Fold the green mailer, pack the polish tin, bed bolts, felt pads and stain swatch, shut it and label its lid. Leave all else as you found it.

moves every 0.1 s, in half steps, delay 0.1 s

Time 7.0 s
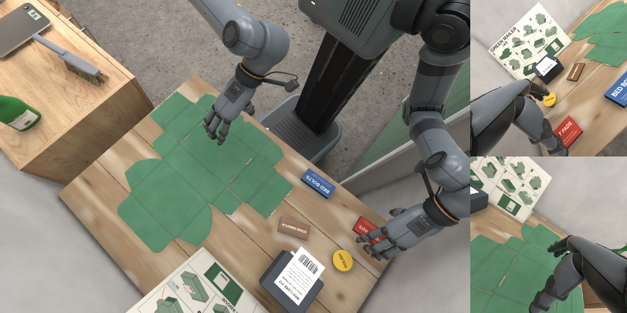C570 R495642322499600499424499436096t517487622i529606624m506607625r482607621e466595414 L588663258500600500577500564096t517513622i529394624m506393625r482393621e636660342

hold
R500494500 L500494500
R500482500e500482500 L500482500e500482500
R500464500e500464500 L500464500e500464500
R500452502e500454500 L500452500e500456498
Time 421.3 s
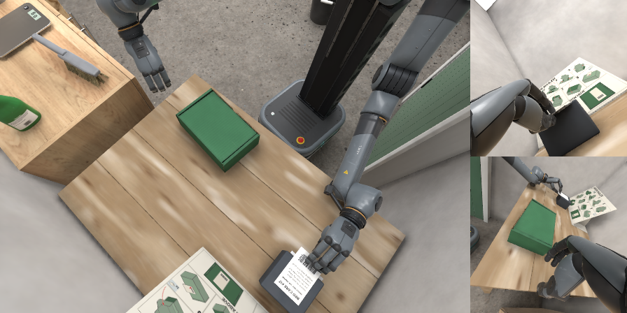C570 R437654371496599509545510411044t516517623i526577625m506577624r485577621e487615448 L545668239442550435533587537000t517461623i524445625m506444625r487447621e607642357

L500504500502500500500r500503499
Lr500502499
hold
L500498500
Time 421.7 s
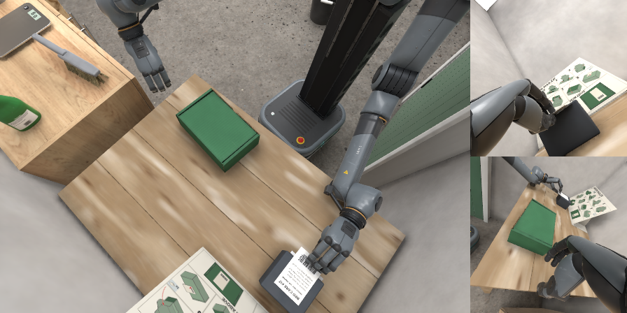C570 R437654371496599509545510411044t516517623i526577625m506577624r485577621e487615448 L545668239442550435533587537000t517461623i524446624m506445625r487447621e607642357

L500484500
L500474500
L502468502
L504464503
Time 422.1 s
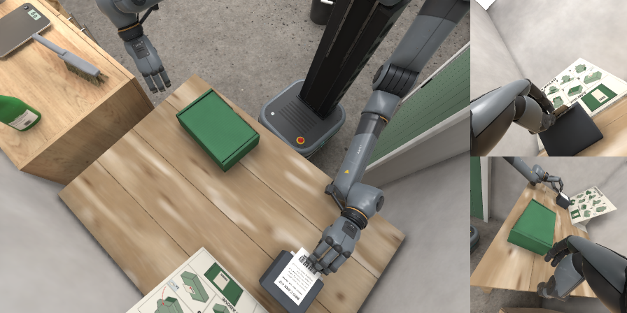C570 R437654371496599510545511411044t516517623i526577625m506577624r485577621e487615448 L544664239442551436533586538000t517460622i524447624m506446624r487449620e609643358

L504464503
L500470500
L500478498
L500488500
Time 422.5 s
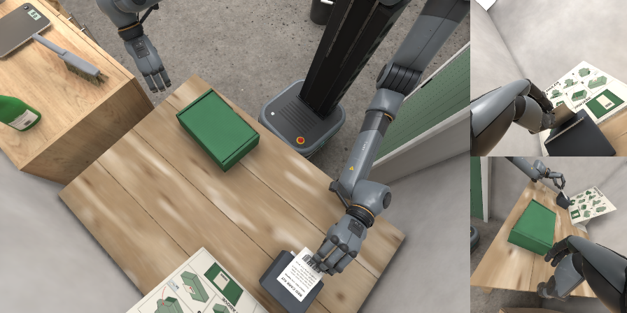C570 R437654371496599509545510411044t516517623i526577625m506577624r485577621e487615448 L545658239442550436533586538000t517459622i524447624m506446624r487449620e611644358

hold
hold
L500498500
hold
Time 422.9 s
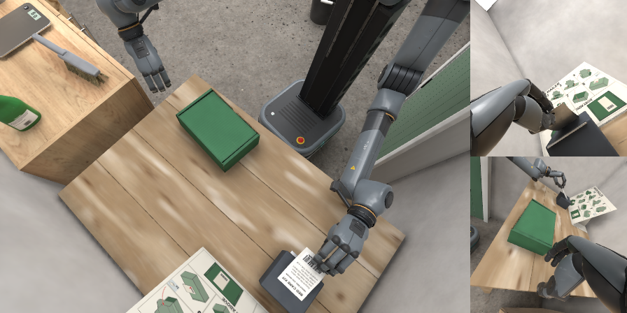C570 R437654371496599510545511411044t516517623i526577625m506577624r485577621e487615448 L545657239442550436533586538000t517459622i524447624m506446624r487449620e612644358

Le490500503
Le479500505
Le475498507
Le473498506
